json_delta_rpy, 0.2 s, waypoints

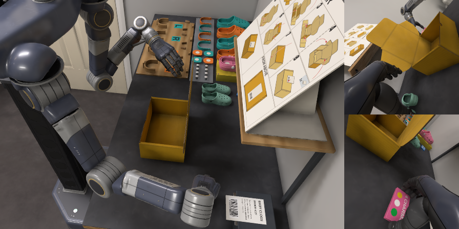R 519 -312 836, 6 2 -100, 17 99 3, 75, tips 15 3 124, 21 93 126, 4 93 125, -13 87 121, -27 87 110. L 369 212 913, 56 -18 -81, -39 81 -45, 94, tips 15 8 124, 21 -101 126, 4 -101 126, -13 -101 121, -28 -101 104. Base. Camera 467 -688 1618, -7 68 -73, 99 12 2

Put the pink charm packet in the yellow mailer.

{"right": {"position": {"x": -40.5, "y": -4.3, "z": 34.0}, "rotation": {"roll": -0.7, "pitch": -2.3, "yaw": -8.0}, "grip": 0.63, "thumb": {"thumb_x": 0.5, "thumb_y": 10.6, "thumb_z": 0.6}, "index": {"index_x": 0.0, "index_y": -4.4, "index_z": 0.3}, "middle": {"middle_x": 0.1, "middle_y": -5.0, "middle_z": -0.1}, "little": {"little_x": -0.9, "little_y": 3.4, "little_z": -1.4}}, "left": {"position": {"x": -0.1, "y": 0.4, "z": -0.1}, "thumb": {"thumb_x": -0.1, "thumb_y": -0.1, "thumb_z": -0.1}, "index": {"index_x": -0.1, "index_y": 0.0, "index_z": 0.1}, "middle": {"middle_x": 0.7, "middle_y": 0.9, "middle_z": -0.1}, "ring": {"ring_x": 0.1, "ring_y": -0.1, "ring_z": 0.0}, "little": {"little_x": -0.1, "little_y": 0.3, "little_z": -0.1}}, "base": {"forward": -0.3, "left": -0.3, "turn_left": 0.0}}
